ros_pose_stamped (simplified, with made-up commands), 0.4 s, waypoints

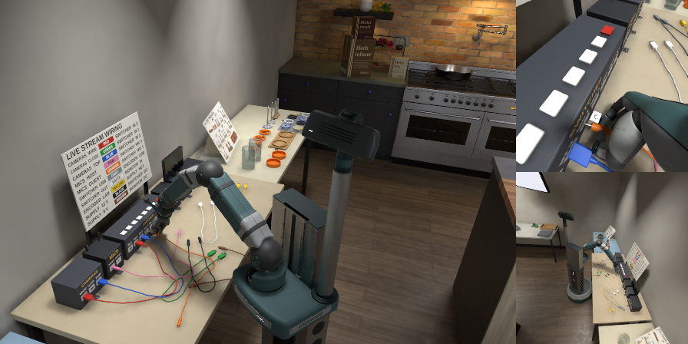R 222 -620 884, 62 -7 -78, -71 -48 -52, 0, tips 15 35 105, 19 55 107, 6 46 62. Base. Camera 751 862 2043, -53 -70 -48, -81 58 3
pose: {position: {x: 0.2223, y: -0.6205, z: 0.8839}, orientation: {x: -0.806, y: 0.491, z: -0.298, w: 0.141}}
gripper: {position: 0.0001}
thumb: {thumb_x: 0.0155, thumb_y: 0.0353, thumb_z: 0.1052}
index: {index_x: 0.0190, index_y: 0.0552, index_z: 0.1070}
middle: {middle_x: 0.0065, middle_y: 0.0456, middle_z: 0.0622}
base: {forward: 0.0000, left: 0.0000, turn_left: 0.000}

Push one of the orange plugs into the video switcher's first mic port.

pose: {position: {x: 0.2216, y: -0.6195, z: 0.8840}, orientation: {x: -0.805, y: 0.493, z: -0.296, w: 0.146}}
gripper: {position: 0.0000}
thumb: {thumb_x: 0.0195, thumb_y: 0.0479, thumb_z: 0.0985}
index: {index_x: 0.0217, index_y: 0.0414, index_z: 0.0985}
middle: {middle_x: 0.0065, middle_y: 0.0456, middle_z: 0.0621}
base: {forward: 0.0003, left: 0.0000, turn_left: 0.001}
